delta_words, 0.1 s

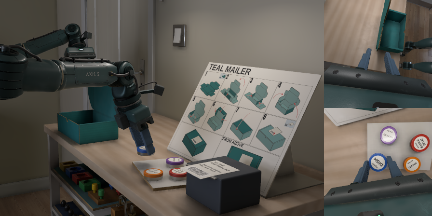R -41 295 1021, 30 93 19, 52 0 -85, 46. L -291 166 1550, 33 77 -55, -85 0 -52, 36. Base. Camera 1204, 0 18 98, 100 -1 0

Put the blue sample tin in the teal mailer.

R left 1 up 9 tipaway 0 close 3 L right 0 tipaway 0 B500500500
